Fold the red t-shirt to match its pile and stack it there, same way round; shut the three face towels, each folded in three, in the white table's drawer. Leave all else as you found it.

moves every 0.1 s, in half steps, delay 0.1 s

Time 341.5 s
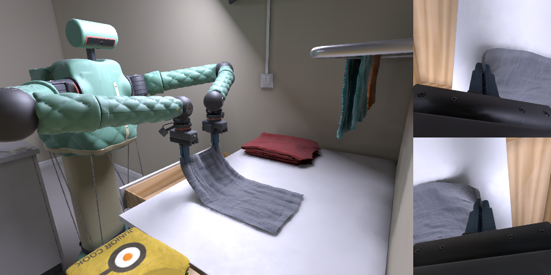C517 R475589465500600500423500564004e392517372 L506589503500600500577500437003e524504624

R499498498 L499498498
R500500496 L500498496
hold
hold
hold
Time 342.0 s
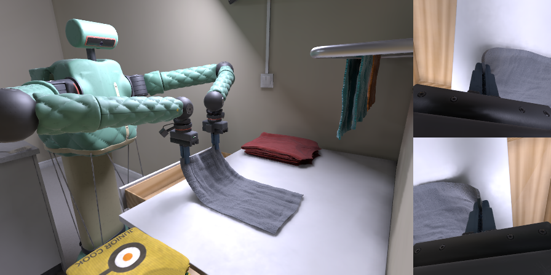C517 R475590464500600500423500564004e392518371 L506590502500600500577500437003e524504623

R503498493502500503500 L504498495502500503500
R511500484504500507500 L514500489504500507500
R518502472508500509500 L525502480508500509500
R526506466511500510500 L533504473509500511500
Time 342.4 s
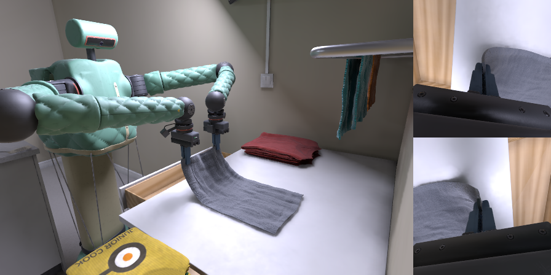C517 R477590463498600501423498563004e392518371 L508590501498600501577502437003e524504622

R528506465512500512500 L532506469512500512500e508510444
R529506466510500513500 L532506471512500512500e507510442
R530506468510500513500 L534506470513500513500e507516438
R532506471511500514500 L532506471511500514500e506520436
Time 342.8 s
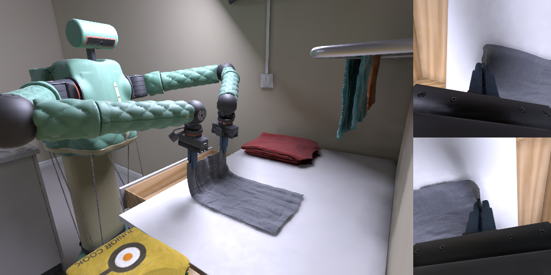C517 R483592455489599509423486563004e392521371 L515591495489599509577514437003e525506613

R534508470514500515500 L531508470512500516500
R532508471514500515500 L534508470514500515500
R530512472514500515500e531522516 L532512471514500515500
R531514474511500514500 L530514472513500513500
